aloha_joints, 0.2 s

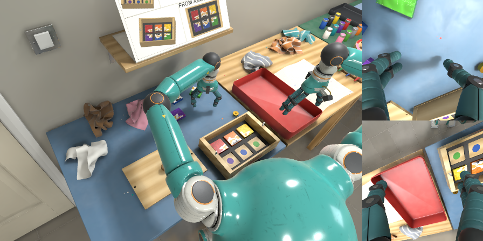R joints 152 99 -82 128 127 -104 -25, 351 -264 196, 0 0 -100, 0 100 0, 126, tips 0 -75 146, 12 74 147, -12 74 147. L joints 126 41 -78 75 -81 93 -47, 581 28 42, -2 0 -100, -32 -95 0, 75, tips 0 47 146, 12 -46 147, -12 -46 147. Torso joints 312. Base. Camera -121 359 862, 60 -19 -78, -26 -97 3
[2.198, 0.711, -1.355, 1.306, -1.421, 1.618, -0.815, 0.60, 0.000, 0.047, 0.146, 0.012, -0.046, 0.147, -0.012, -0.046, 0.147, 2.658, 1.726, -1.428, 2.227, 2.213, -1.812, -0.436, 1.00, 0.000, -0.075, 0.146, 0.012, 0.074, 0.147, -0.012, 0.074, 0.147, 0.312, 0.000, 0.000, 0.000]

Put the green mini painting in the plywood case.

[2.197, 0.636, -1.358, 1.097, -1.449, 1.618, -1.090, 0.60, 0.000, 0.047, 0.146, 0.012, -0.046, 0.147, -0.012, -0.046, 0.147, 2.658, 1.726, -1.428, 2.226, 2.213, -1.812, -0.436, 1.00, 0.000, -0.075, 0.146, 0.012, 0.074, 0.147, -0.012, 0.074, 0.147, 0.312, 0.000, 0.000, 0.000]
